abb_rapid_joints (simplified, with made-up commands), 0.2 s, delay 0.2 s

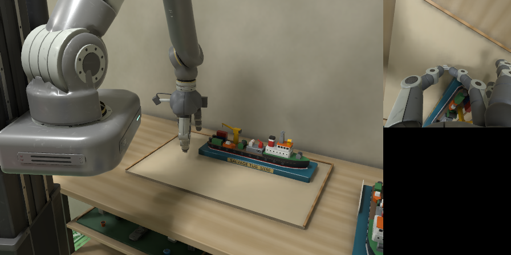R joints -62 38 4 120 -13 26 -22, 246 415 66, 0 0 -100, 4 100 0, 10, tips 0 -19 176, 30 113 166, 0 14 179, -30 114 166. Torso joints 868. Base. Camera 332 -660 567, -6 92 -39, 100 7 1
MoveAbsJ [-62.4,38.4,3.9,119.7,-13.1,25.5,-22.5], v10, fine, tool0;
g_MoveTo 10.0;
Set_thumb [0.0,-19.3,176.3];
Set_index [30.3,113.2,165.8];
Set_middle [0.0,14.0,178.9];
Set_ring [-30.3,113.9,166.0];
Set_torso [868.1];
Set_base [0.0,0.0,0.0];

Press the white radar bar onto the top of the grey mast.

MoveAbsJ [-54.4,31.3,4.4,116.0,-14.5,38.1,-29.8], v300, fine, tool0;
g_MoveTo 0.4;
Set_thumb [0.0,-0.5,168.3];
Set_index [30.3,100.1,173.3];
Set_middle [0.0,-14.5,164.2];
Set_ring [-30.3,105.5,171.4];
Set_base [0.2,0.0,0.0];
